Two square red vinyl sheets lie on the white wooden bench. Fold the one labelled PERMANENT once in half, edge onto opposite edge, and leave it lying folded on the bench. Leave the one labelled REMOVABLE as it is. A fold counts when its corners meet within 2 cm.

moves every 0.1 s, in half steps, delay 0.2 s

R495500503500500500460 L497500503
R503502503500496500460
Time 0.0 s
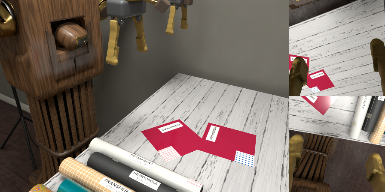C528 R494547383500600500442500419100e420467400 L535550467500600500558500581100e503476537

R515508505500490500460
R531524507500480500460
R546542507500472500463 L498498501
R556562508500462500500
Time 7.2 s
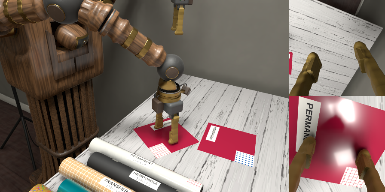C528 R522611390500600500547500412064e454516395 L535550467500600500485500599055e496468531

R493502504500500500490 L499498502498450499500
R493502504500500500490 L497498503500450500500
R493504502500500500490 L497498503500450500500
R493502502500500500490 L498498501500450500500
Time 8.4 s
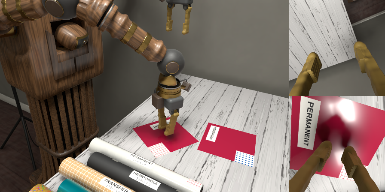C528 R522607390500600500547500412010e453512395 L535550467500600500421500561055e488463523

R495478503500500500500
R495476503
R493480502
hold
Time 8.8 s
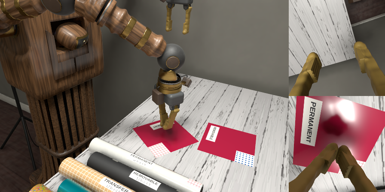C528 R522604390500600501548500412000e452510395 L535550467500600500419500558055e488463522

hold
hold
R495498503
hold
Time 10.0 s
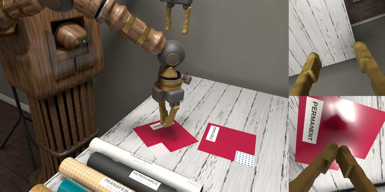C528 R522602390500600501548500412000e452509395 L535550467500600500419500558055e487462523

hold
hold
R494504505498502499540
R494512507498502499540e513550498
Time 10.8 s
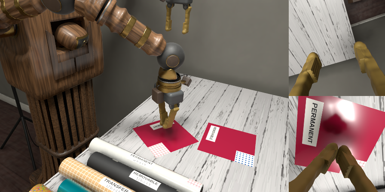C528 R522605391500600500547500412013e452511394 L535550467500600500419500558055e487462523

R495530503500500500540
R495526503500500500540
R493524502500500500534
R495520503
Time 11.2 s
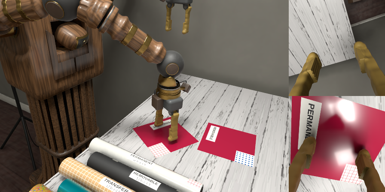C528 R522610391500600500547500412075e453514395 L535550467500600500419500558055e487462523

hold
R493506502500500500491
hold
R493504502498500499490
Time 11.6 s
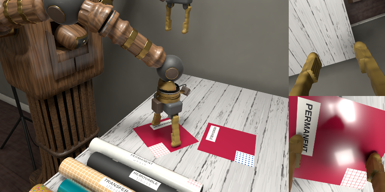C528 R522612391500600500547500412100e454516395 L535550467500600500419500558055e487462523

R493506502498500499490
R493504502498500499490
R493506502500500500490
R493506502500500500490
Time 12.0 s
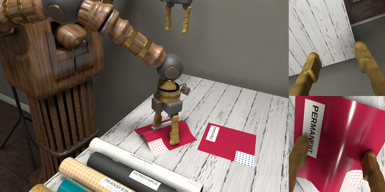C528 R522612391500600500547500412082e454516395 L535550467500600500419500558055e487462523

R493506502
R493506502498500499490
hold
hold
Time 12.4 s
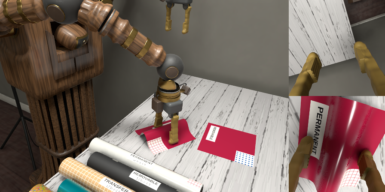C528 R522611391500600500547500412070e454516394 L535550467500600500419500558055e487462523

hold
R493506502500500500490
hold
R493506502500500500497
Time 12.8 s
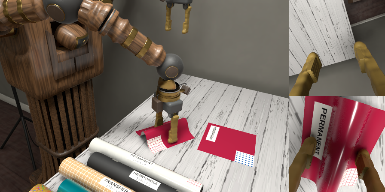C528 R522611391500600500547500412056e454516395 L535550467500600500419500558055e487462523

hold
R493506502498500499490
hold
hold
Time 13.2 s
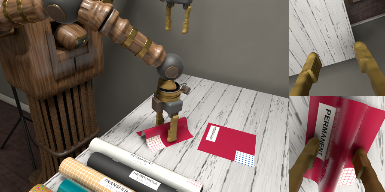C528 R522611391500600500547500411046e454516395 L535550467500600500419500558055e487462523

R493506502500500500497
R493506502500500500490
hold
hold
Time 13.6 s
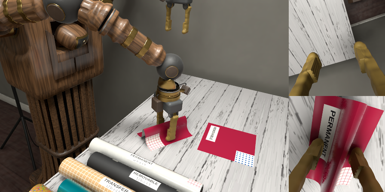C528 R522611391500600500546500411036e454516395 L535550467500600500419500558055e487462523

R494506500500500500497
hold
hold
R493506502498500499492
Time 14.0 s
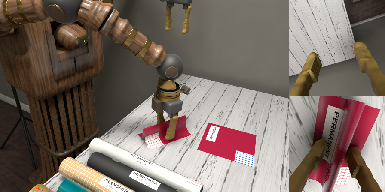C528 R522611391500600500546500411033e454516394 L535550467500600500419500558055e487462523

hold
hold
R493506502
hold
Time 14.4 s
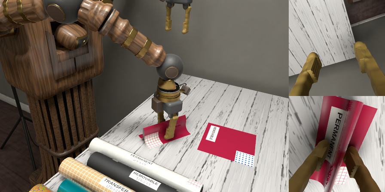C528 R522611391500600500546499411025e454516395 L535550467500600500419500558055e487462523

hold
R493498502500500500497
R493490502500500500494
R493480502
R495468503500500500496
R495466503
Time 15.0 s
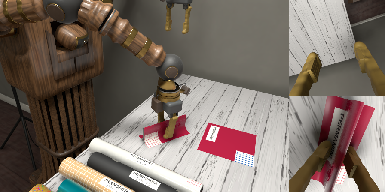C528 R522611391500600500546500411019e454515395 L535550467500600500419500558055e487462523

R495468503500498500493
R495474503
R495478503500500500495
R495476503
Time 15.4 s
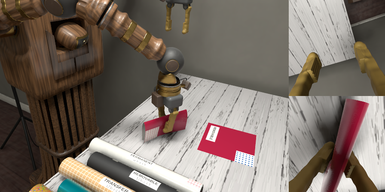C528 R522607391500600500547500412008e453512395 L535550467500600500419500558055e487462523

R493476502
R493480502
hold
hold
